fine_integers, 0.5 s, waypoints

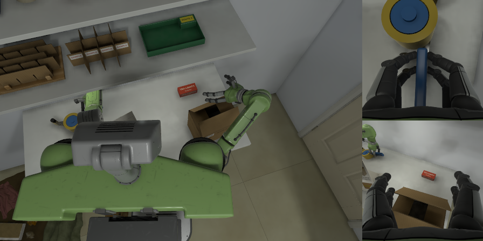R 513 -319 380, 61 55 -57, 67 -74 0, 126, tips 18 -74 146, 18 74 147, -18 74 147, -18 -74 146. L 559 429 46, -22 44 -87, 89 45 0, 16, tips 18 15 146, 18 -17 146, -18 -17 146, -18 14 146. Base. Camera -96 -126 1335, 42 -2 -91, -2 -100 1
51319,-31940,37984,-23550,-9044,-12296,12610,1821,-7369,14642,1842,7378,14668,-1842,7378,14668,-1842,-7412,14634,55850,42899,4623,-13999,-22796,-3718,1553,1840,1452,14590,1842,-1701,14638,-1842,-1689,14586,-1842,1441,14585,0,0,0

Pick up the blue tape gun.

51204,-32010,37960,-23548,-9040,-12302,12610,1819,-7439,14652,1842,7363,14674,-1842,7363,14674,-1842,-7419,14628,55500,47081,16031,-8481,-23204,-8491,39,1841,-1008,13305,1842,1926,12603,-1842,1900,12558,-1842,-1934,12632,-4,-18,-1
